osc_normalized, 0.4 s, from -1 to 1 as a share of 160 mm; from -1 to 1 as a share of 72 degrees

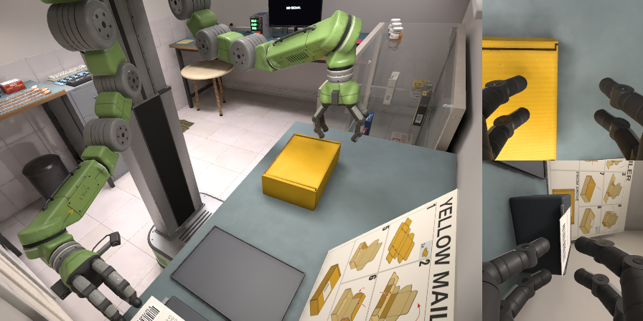R 492 -548 81, 99 1 -14, 14 0 99, 24, tips 18 -20 147, 18 20 146, -18 20 146, -18 -20 147. L 674 60 141, 12 0 -99, 99 4 12, 70, tips 18 43 146, 18 -43 146, -18 -43 146, -18 42 146. Base. Camera 818 -584 544, -48 63 -61, 83 54 -10

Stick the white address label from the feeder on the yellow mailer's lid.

[0.145, -0.001, -0.020, 0.000, 0.000, 0.000, 0.75, 0.000, 0.022, 0.000, 0.000, -0.023, -0.002, 0.000, -0.017, -0.002, 0.000, 0.023, 0.000, 0.000, 0.000, 0.000, 0.000, 0.000, 0.000, -0.11, 0.000, 0.000, 0.000, 0.000, 0.000, 0.000, 0.000, 0.000, 0.000, 0.000, 0.000, 0.000, 0.000, 0.000, 0.000]
